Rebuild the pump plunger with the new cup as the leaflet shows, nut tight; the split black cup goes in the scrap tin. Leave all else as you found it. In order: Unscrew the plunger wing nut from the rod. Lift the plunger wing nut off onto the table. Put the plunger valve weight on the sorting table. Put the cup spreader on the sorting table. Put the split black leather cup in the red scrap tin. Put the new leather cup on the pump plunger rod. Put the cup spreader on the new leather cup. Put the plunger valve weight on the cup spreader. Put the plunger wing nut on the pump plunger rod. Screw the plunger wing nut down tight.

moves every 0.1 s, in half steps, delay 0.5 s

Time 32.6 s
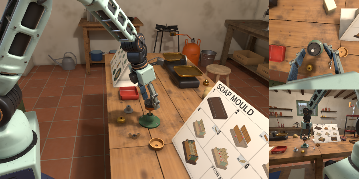C528 R516618438529594516548500412079e450497376

R499500502500500500460
R499500502500500500460
R500500500500500500490
R500500500500500500490
R500500500500500500490
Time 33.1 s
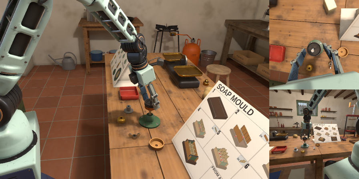C528 R516618438529594516548500412057e450497376

hold
R500492500e491496504
R500480500
R500460500
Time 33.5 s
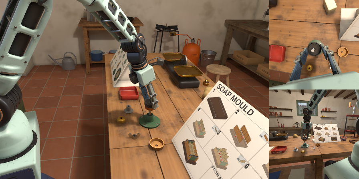C528 R516618438529594516548500412055e450497376

R501440498
R497426501
R496426503
R494440515500502500500
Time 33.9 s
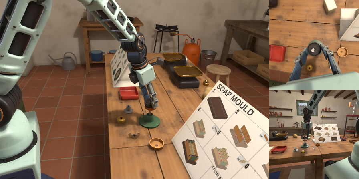C528 R516615439529594516548500412055e448496377

R487458534500506500500
R477480558500510500500
R469496578500512500500
R462512591500514500500
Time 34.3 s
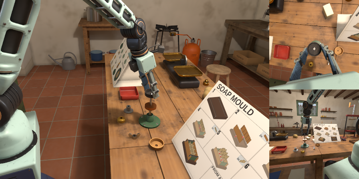C528 R516601439529594516548500412055e441492373

R461526593500514500500
R463540589500514500500
R466550584501514498500
R468558580501514498500
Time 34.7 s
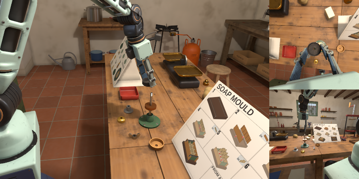C528 R510596453530594514541500409055e440493378

R466560579503514499500
R466562579502514501500
R467560577502514501500
R471558573501512498500
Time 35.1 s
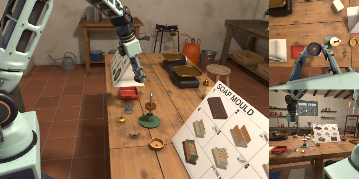C528 R503603470531595510532500405055e445499392

R474550563501510498500
R482540545503508499500
R490530524
R496522507
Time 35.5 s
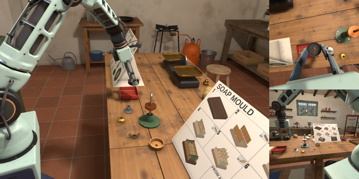C528 R496617487531595506521500402055e448509409

R499516502500500500500
R500512500
hold
hold
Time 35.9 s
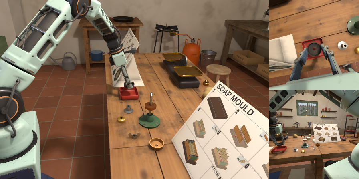C528 R492627497533594505515500401055e448517420

hold
hold
hold
R503508504
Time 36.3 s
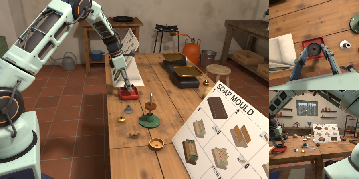C528 R492629497533594505515500401055e448519421

R506520505
R506530505
R504534505
R501532503
R502526501
R500520500
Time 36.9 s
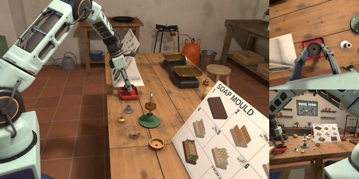C528 R493631498533594505515500401055e449520422

R500512500
hold
R498502499
hold
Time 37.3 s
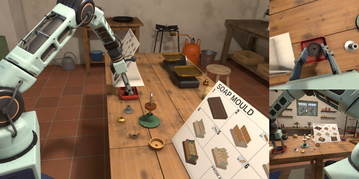C528 R493638499533594505515500401055e450524424

hold
R500500500500500500510
hold
hold
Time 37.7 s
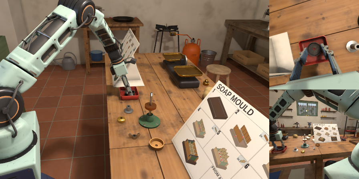C528 R493639498533594505515500401055e450524425

hold
R500498500
R500486500
R501470498
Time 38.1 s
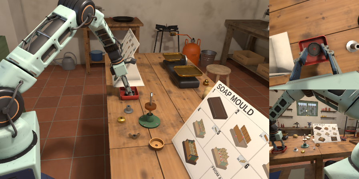C528 R493639499533594505515500401065e450524425

R503446490
R507428477
R514426451
R520434431499500502514
R522438422
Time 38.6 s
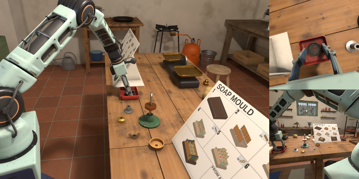C528 R493637499533594505515500401065e450523423

R524438418499500502500
R524440418499498502500
R525442416
R524446413
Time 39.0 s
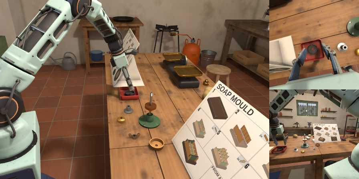C528 R495623491533594505515500401065e448512413

R526452410
R527464408499500502500
R529474405499498502500
R531486401
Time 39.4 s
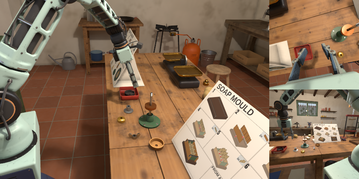C528 R501608471532595506516501401068e445500397

R529494400
R529500400496500503500
R528504402
R528516402499498502500
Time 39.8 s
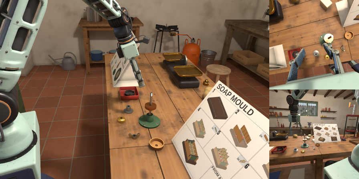C528 R506600454532595506517501401079e439493383

R528530406
R525550416
R520570430
R517582441
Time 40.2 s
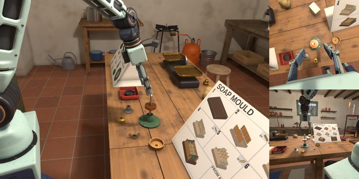C528 R513599429530595506517500402079e434490374

R515586449497500501500
R512584459
R510572467500498500500
R505554478
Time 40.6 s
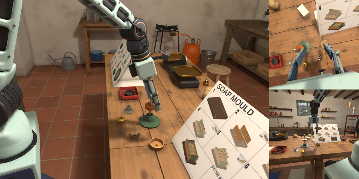C528 R518607412530595506518501402079e437490369

R503536486
R501522498
R501514498
hold
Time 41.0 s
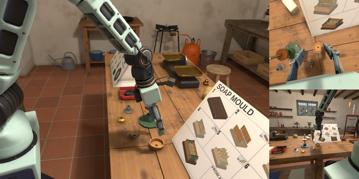C528 R521627401529596506519500402079e448496368

R500502500
hold
hold
hold
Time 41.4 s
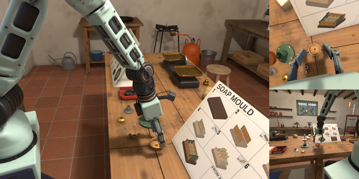C528 R522633400529595506519500402079e452498369

R496510500
R491520500
R491526500
R496526500
R499520502
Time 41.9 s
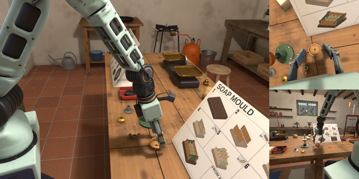C528 R522633400529595506519500402079e452498370

R500514500500500500460
R500506500500500500460
R500502500500500500460
R500500500500500500460
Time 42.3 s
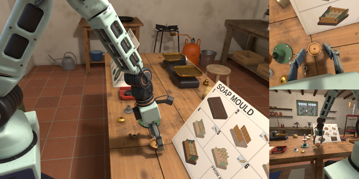C528 R520639399529595506519500402079e455500372

R500500500500500500460
R500500500500500500490
R500500500500500500490
R500500500500500500490
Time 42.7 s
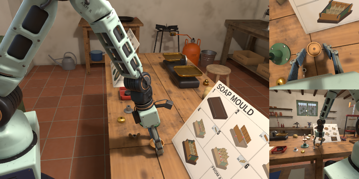C528 R520640400529596506519500402064e456500373

hold
hold
R500484500
R499466502
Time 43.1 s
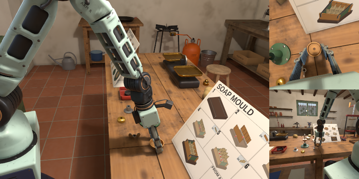C528 R520640400529596506519500402055e456500373

R499438506500498500500
R499414515500494500500
R496402529500490500500
R495402540500486500500
R496402547499484502500
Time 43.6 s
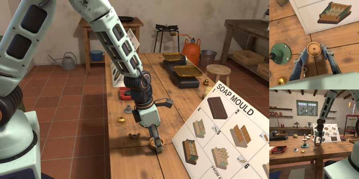C528 R520635400529595506520500402055e454499372

R495402549501484503500
R495410558502484501500
R494424569500484500500
R492450586500484500500e501500521
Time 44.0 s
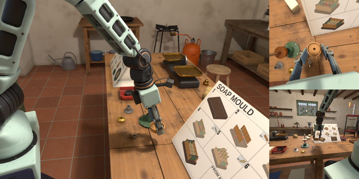C528 R519617405530595508526500403055e442492366

R491476597500484500500e520508526
R494496587500486500500e530512524
R495510567502488501500
R497522541
